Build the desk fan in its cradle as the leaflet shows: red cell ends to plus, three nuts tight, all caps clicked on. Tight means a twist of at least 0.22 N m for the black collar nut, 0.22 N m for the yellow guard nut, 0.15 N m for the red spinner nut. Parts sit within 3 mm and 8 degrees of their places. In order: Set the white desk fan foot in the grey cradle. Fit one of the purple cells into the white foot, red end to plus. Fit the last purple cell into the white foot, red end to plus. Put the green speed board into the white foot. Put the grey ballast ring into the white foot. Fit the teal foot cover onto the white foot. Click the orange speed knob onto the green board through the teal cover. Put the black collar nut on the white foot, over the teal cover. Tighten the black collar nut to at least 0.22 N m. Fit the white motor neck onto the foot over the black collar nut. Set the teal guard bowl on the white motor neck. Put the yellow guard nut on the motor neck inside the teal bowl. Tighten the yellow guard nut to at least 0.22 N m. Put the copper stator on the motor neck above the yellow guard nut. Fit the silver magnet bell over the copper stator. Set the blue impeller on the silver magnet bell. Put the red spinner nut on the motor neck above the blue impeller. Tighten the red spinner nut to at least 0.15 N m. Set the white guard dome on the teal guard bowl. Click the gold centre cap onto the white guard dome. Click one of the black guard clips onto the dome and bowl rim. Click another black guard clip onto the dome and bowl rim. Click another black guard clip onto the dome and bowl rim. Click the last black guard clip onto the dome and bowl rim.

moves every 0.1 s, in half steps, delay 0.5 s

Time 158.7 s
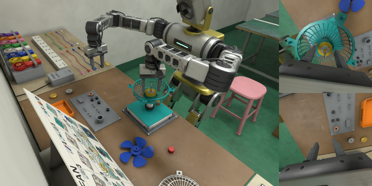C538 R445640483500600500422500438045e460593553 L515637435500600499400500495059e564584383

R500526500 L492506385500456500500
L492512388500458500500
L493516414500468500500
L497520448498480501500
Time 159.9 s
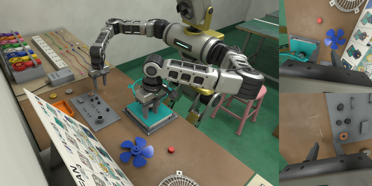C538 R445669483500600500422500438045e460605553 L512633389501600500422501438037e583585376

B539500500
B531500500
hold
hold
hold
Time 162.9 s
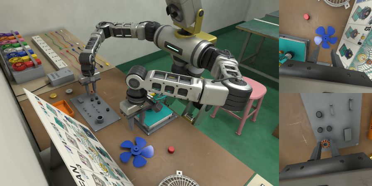C538 R434673472500600500422500438028e447607542 L499638379501600500421500438037e570587365

R595424457 L500524500
R595424457 L502508499500500500500
R595424457
R598430458
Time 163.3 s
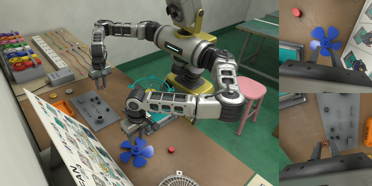C538 R453656464500600500422499438028e446602537 L499662379501600500421501438037e569597364

R599440457
R599450457
R601466456 Le498492501
R599480457
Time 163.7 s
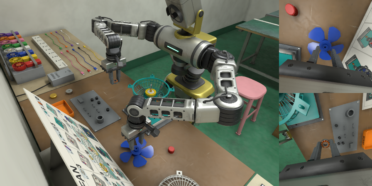C538 R473640455500600500422500438028e445594523 L499667379500600500422500438037e569600364

R586490462
R569498469
R550506477
R537512483
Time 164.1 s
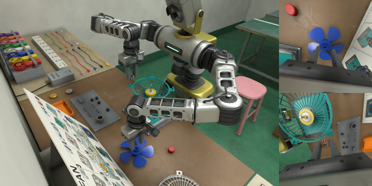C538 R495628446500600500422500438028e449585504 L499667379500600500422500438037e569600364

R520510491
hold
hold
hold
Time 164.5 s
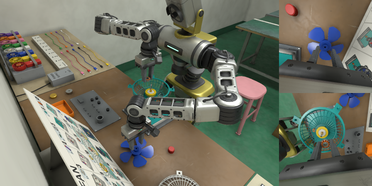C538 R512626439500600500422500438028e457580487 L499667379500600500422500438037e569599364

hold
hold
L500502500
hold
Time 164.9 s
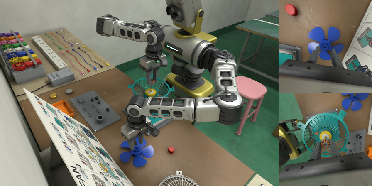C538 R515628437500600500422500438028e460580483 L499667379500600500422500438037e569599364

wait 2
R500514500
R498528501
R498538501
R500536500
R501524502
